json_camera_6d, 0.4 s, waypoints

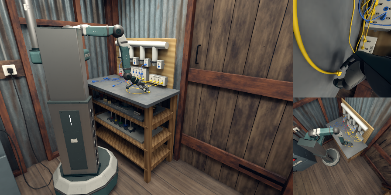R 13 -55 1443, 71 69 -12, 35 -19 92, 21, tips 15 21 124, 15 72 125, 6 43 74. Base. Camera 1325, 1 -93 -35
{"arm": {"position": [0.013, -0.055, 1.443], "rotation": [-0.611, 0.695, 0.379, 0.348, -0.195, 0.917], "gripper": 0.021, "thumb": [0.015, 0.021, 0.124], "index": [0.015, 0.072, 0.125], "middle": [0.006, 0.043, 0.074]}, "base": [0.000, 0.000, 0.000]}

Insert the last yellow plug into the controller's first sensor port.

{"arm": {"position": [0.014, -0.055, 1.443], "rotation": [-0.612, 0.695, 0.378, 0.347, -0.194, 0.918], "gripper": 0.011, "thumb": [0.015, 0.029, 0.124], "index": [0.015, 0.066, 0.125], "middle": [0.006, 0.043, 0.074]}, "base": [0.000, 0.000, 0.000]}
